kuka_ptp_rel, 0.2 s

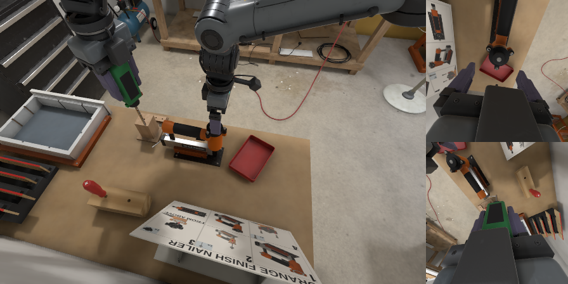R joints 118 28 -116 115 -69 18 104, 432 -129 1238, 0 0 -100, 94 -34 0, 46. L joints 88 20 -111 117 -71 -12 95, 338 66 1068, 0 -1 -100, -100 0 0, 94. Torso joints 629. Base. Camera 717 141 1544, -51 -13 -85, -22 98 -2

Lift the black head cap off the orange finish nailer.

R: PTP_REL {A1 0.08, A2 0.04, A3 -0.01, A4 -0.05, A5 -0.07, A6 0.06, A7 -0.11}
R: GRIP(36.3)
L: PTP_REL {A1 -1.26, A2 -1.99, A3 -0.93, A4 -2.34, A5 1.02, A6 -0.87, A7 -0.30}
